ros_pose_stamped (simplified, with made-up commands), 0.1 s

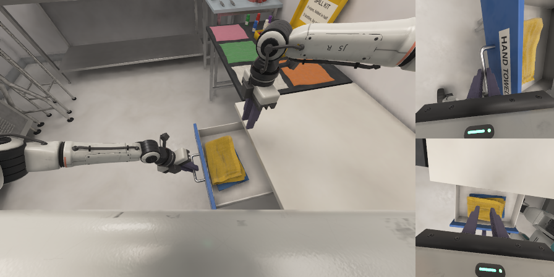R 477 -142 934, -3 -1 -100, -97 -22 3, 30. L 393 63 692, 11 -49 -87, 20 -84 50, 12. Base. Head 0 57. Camera 140 0 1347, 54 0 -84, 0 -100 0
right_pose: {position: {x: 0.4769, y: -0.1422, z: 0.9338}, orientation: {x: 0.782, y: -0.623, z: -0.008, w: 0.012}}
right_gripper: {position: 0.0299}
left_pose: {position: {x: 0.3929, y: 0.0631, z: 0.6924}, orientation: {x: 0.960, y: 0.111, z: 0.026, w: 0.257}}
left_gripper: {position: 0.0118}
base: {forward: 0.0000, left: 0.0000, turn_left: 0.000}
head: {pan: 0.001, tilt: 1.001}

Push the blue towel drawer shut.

right_pose: {position: {x: 0.4575, y: -0.1678, z: 0.9464}, orientation: {x: 0.782, y: -0.623, z: -0.008, w: 0.012}}
left_pose: {position: {x: 0.3954, y: 0.0570, z: 0.6925}, orientation: {x: 0.960, y: 0.107, z: 0.029, w: 0.256}}
left_gripper: {position: 0.0000}
